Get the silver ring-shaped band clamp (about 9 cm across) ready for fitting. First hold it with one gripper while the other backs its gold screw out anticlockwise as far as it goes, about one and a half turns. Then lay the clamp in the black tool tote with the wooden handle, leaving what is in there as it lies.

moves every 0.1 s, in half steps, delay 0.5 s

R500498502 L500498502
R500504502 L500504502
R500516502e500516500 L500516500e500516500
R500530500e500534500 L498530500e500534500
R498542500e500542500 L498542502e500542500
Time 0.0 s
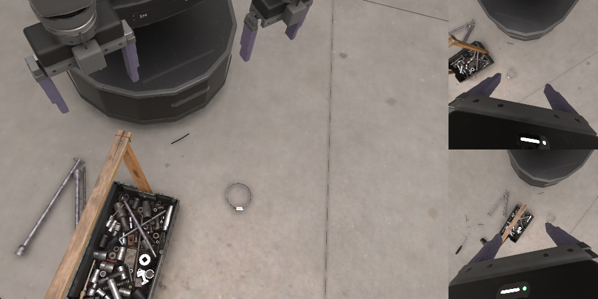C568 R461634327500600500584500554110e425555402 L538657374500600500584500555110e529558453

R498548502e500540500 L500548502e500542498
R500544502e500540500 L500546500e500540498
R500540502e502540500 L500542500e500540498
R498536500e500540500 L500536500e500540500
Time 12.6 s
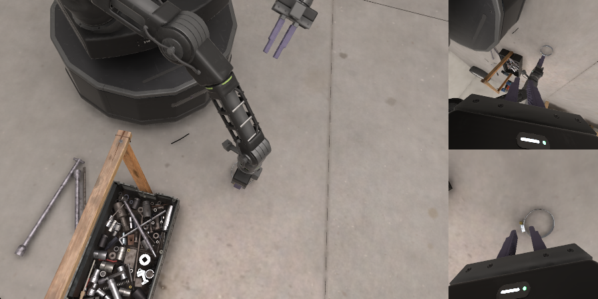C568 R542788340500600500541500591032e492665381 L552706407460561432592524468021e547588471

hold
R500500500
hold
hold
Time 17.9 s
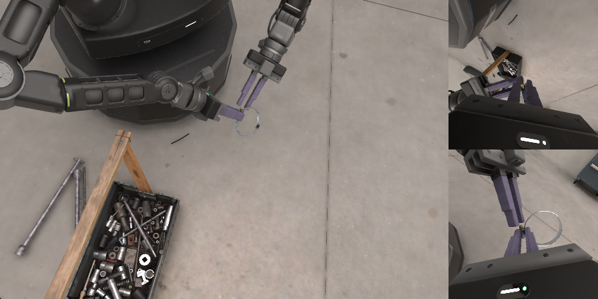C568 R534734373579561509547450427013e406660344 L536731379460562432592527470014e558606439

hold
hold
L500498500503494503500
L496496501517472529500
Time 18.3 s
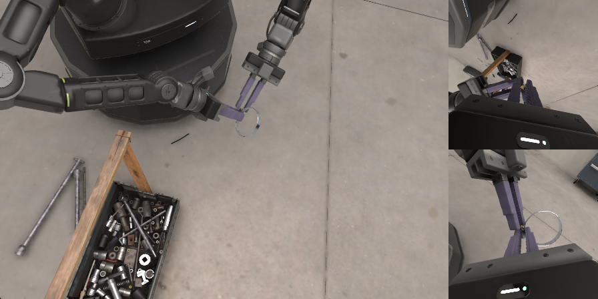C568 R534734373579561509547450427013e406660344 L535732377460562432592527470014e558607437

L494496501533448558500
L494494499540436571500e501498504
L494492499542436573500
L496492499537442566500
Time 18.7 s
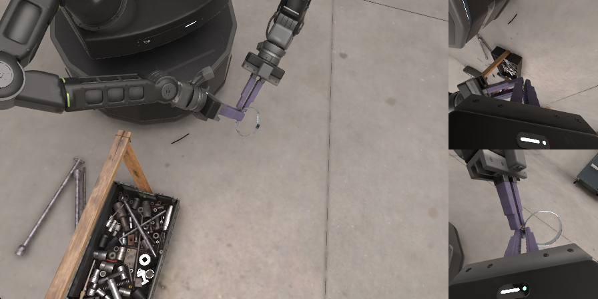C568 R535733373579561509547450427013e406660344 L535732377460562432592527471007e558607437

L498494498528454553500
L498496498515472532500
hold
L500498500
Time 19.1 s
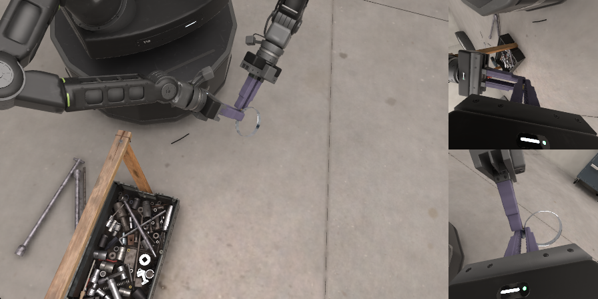C568 R535733373579561509547450427013e406660344 L534732377461562432574565517007e558606438

hold
L500498500500500500500
hold
L500498500500500500510
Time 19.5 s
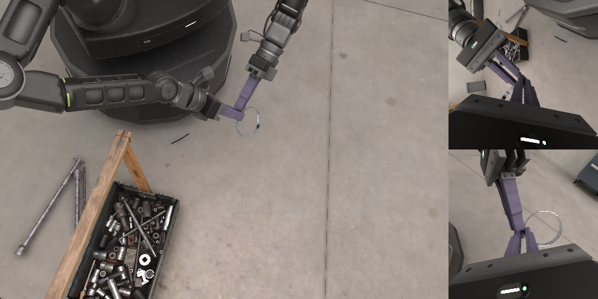C568 R535733373579561509547450427013e406660344 L533731377461562432540578547007e559606440

L500498500500500500505
hold
hold
hold
hold
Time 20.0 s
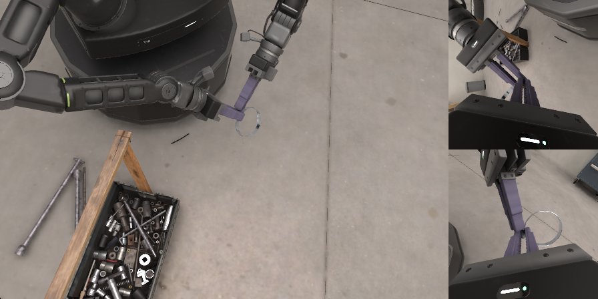C568 R535733373579561509547450427013e406660344 L533731377461562432540578548007e559606440

L502500502490514484500
L503504503472542455500
L503506503461560435500
L504504501458566427500
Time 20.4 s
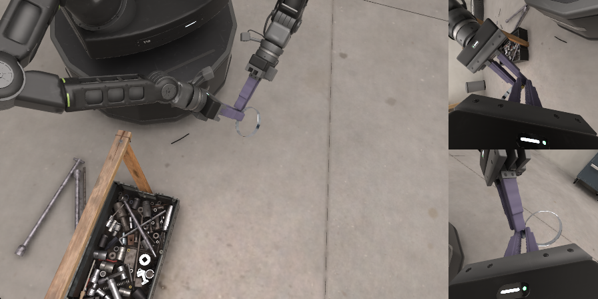C568 R535734373579561509547450427013e406660344 L533731377460562432540578548012e559606440

L506502499458562429500
L506502501465554440500
L504500501477536458488
L500500500489516480500
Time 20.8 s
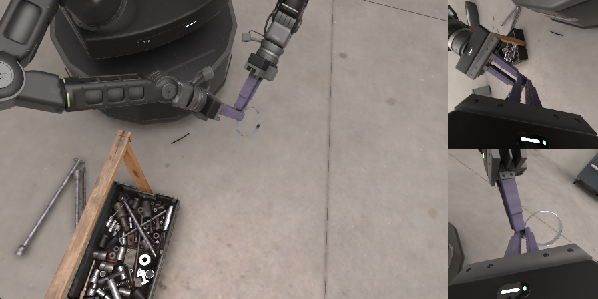C568 R535734373579561509547450427013e406660344 L534731377460562432559574532012e559606439

hold
L500498500
hold
hold
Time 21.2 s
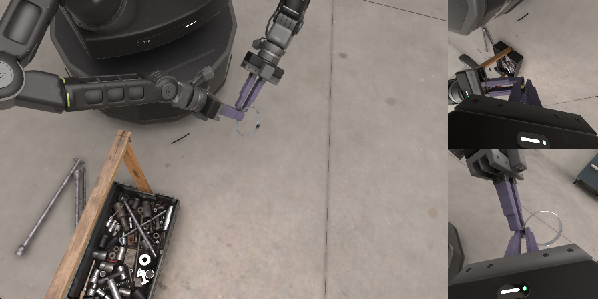C568 R535734373579561509547450427013e406660344 L535732377460561432591535478012e558607437

L498498500508486517500
L494496501526460545500
L494494501539440567500
L494494499542434573500
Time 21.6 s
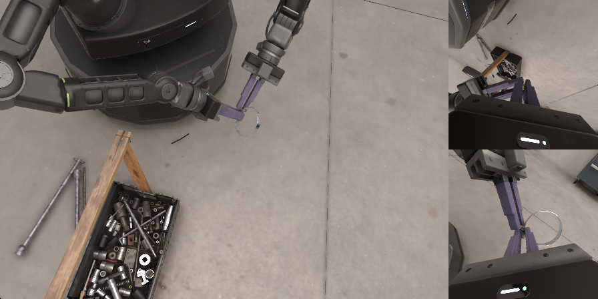C568 R535733373579561509547450427013e406660344 L535732377461562432592526470007e558607437

L496494499540438569500
L496494499534446560500
L498494498521462542510
L498496500509484521505
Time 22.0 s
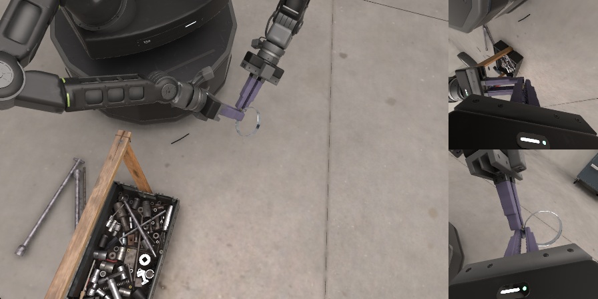C568 R534733373579561509547450427013e406660344 L534732378461562432587549495007e558607438

L500498500
L500498500500500500500
L500500500490514482500e494500491
L502502502472540455500
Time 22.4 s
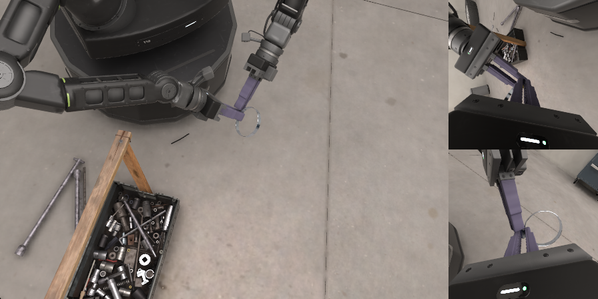C568 R535734373579561509547450427013e406660344 L533731377461562432546577544007e559606440

L505504503461560435500
L504504501457566425500
L506504501460562429500
L506502501465554440500
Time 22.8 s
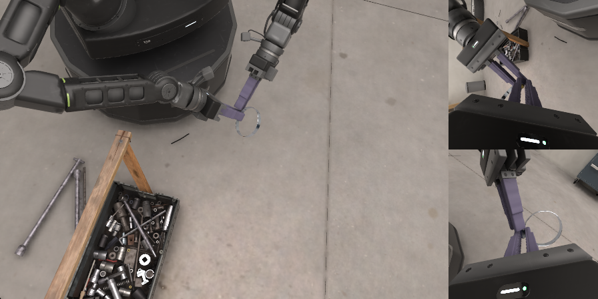C568 R535734373579561509547450427013e406660344 L533731377460562432542578546012e559606441

L504500499475538458488
L500500500490516482500
hold
L500498500500500500500
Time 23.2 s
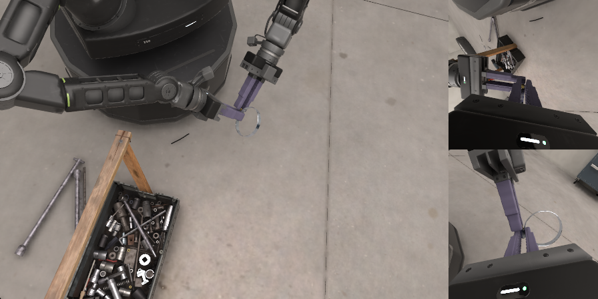C568 R535734373579561509547450427013e406660344 L534732377460561432582557504012e558607438

hold
hold
L498498500510484516500
L496496501526458545500
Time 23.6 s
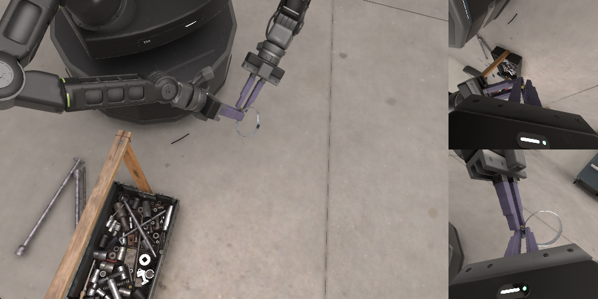C568 R535734373579561509547450427013e406660344 L535732377460562432592527470012e558607437

L494494501537440566500
L494494499542436573500
L494494499540438569500
L496494499534446560500
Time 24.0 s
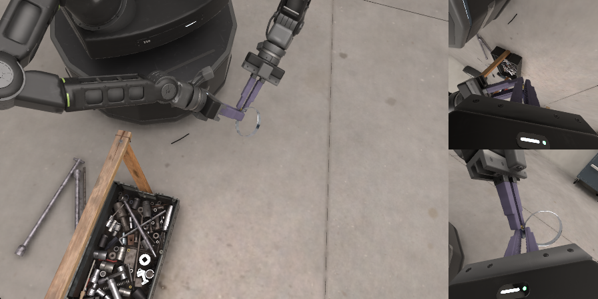C568 R535733373579561509547450427013e406660344 L535732377460562432592528472007e558607437

L498494498521464542510
L500496500511484520505
hold
hold
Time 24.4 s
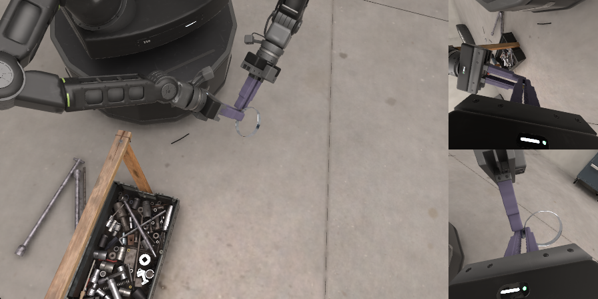C568 R535734373579561509547450427013e406660344 L534732377460562432568569524007e559606439

hold
hold
L500500500488514484500
L502502502472540455500
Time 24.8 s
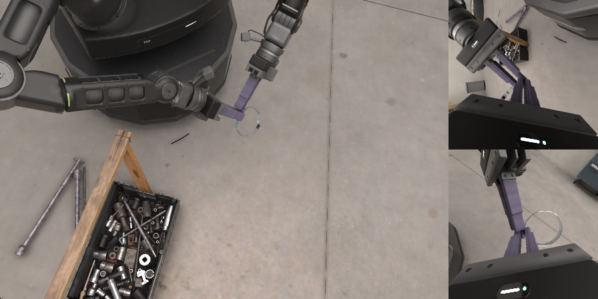C568 R535733373579561509547450427013e406660344 L533731377460562432540578548008e559606440

L505504503461558433500e493502485
L505504503457566425500
L504504501460564429500
L506504499465554440500
L504500499475536458488
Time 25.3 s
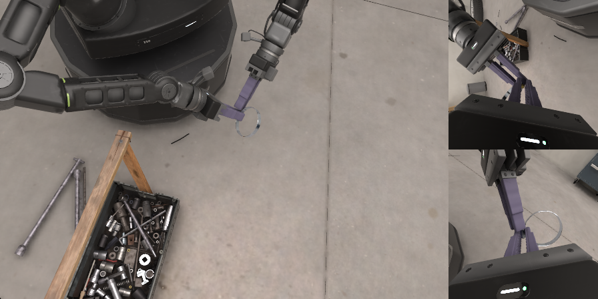C568 R535734373579561509547450427013e406660344 L533731377460561432546578543012e559606440

L502498500489516480500
L500498500
hold
hold
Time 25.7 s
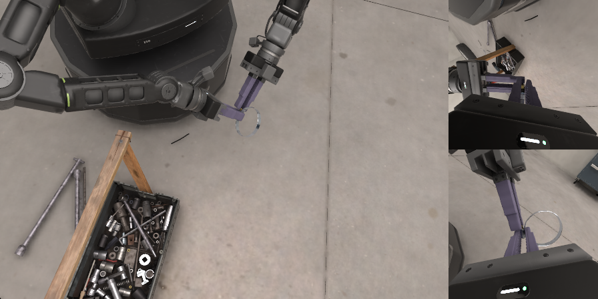C568 R535734373579561509547450427013e406660344 L535732378460562432588546490012e558607437

hold
L498498500510486516500
L494496501526460545500
L494496501537440566500
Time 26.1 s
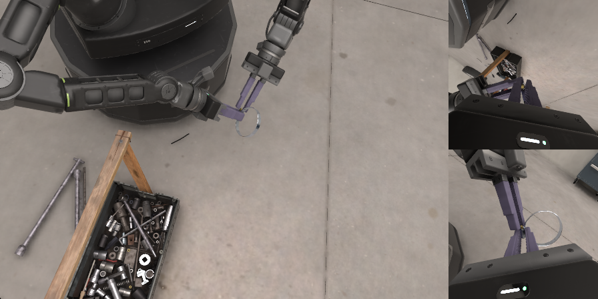C568 R535733373579561509547450427013e406660344 L535732377461562432592526470012e558607437

L494494499540434573500
L494494499540438571500
L496494499534446562500
L498494498523464542510
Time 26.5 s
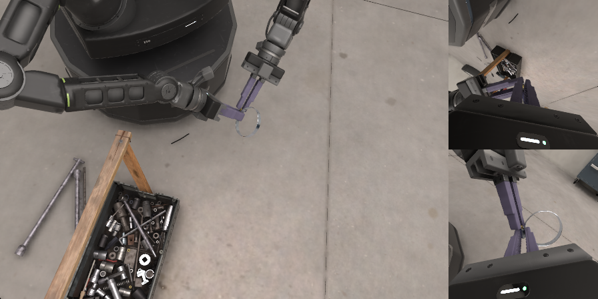C568 R535734373579561509547450427013e406660344 L535732377460562432592532475007e558607437

L498496498510484518505
hold
hold
hold
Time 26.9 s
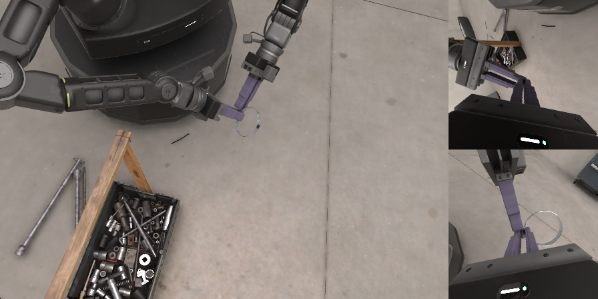C568 R535734373579561509547450427013e406660344 L534731377461562432562573530007e559606439

hold
hold
hold
L502500502490514484500
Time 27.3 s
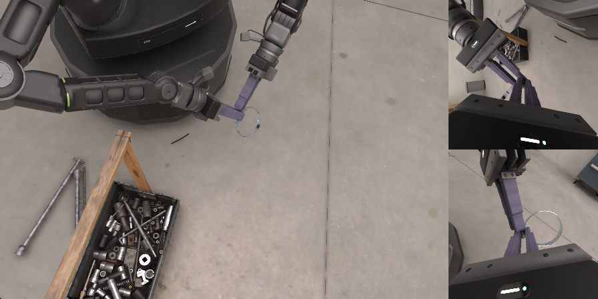C568 R535733373579561509547450427013e406660344 L533731377461562432541578548014e559606440

L503504503474540455500
L505504503461560435500
L506504501458566427500
L506502499458562431500
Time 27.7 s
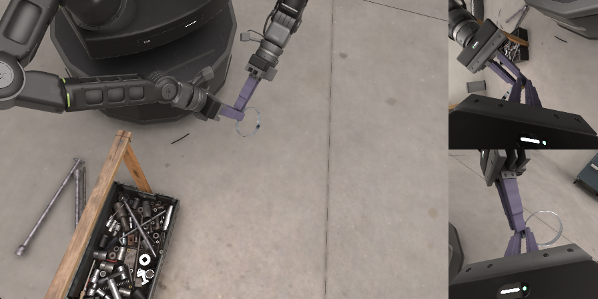C568 R535734373579561509547450427013e406660344 L533731377461562432541578547012e559606440

L504502501465554440500
L502502502477538458488
L502500500489516480500e492500491
hold
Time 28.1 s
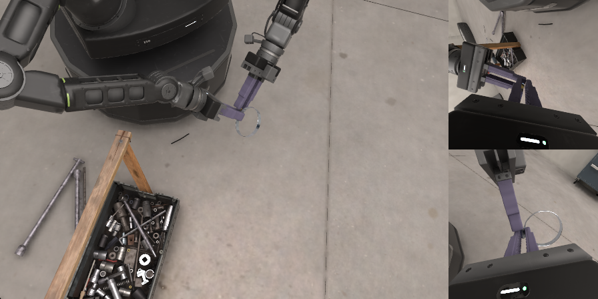C568 R535734373579561509547450427013e406660344 L534732378460561432577562511012e559606439

hold
hold
hold
L498498500510486516500
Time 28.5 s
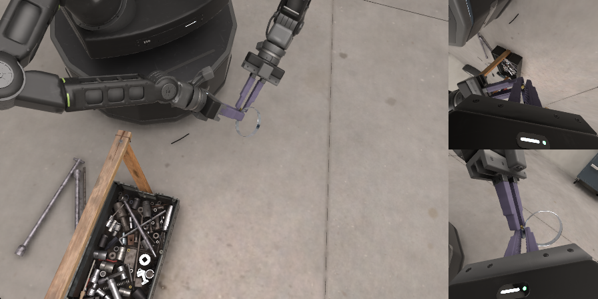C568 R535734373579561509547450427013e406660344 L535732377460562432592527470012e558607437

L494496501526460545500
L494494501537440566500
L494494499542434573500
L494494499540438571500
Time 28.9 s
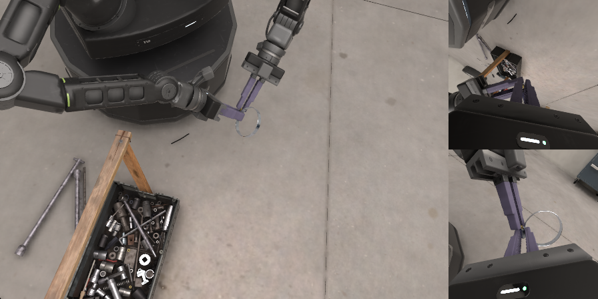C568 R535734373579561509547450427013e406660344 L535732377461562432592526470007e557607437

L496494499534446560500
L498494498523464542500
L498496498511484520500
hold
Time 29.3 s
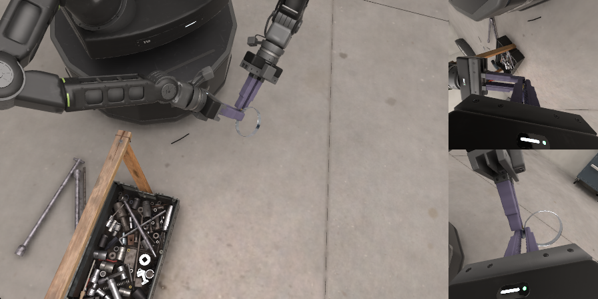C568 R535733373579561509547450427013e406660344 L534732378461562432579561510007e558606438

L500498500
hold
L500498500498500500510
L500498500498500500505
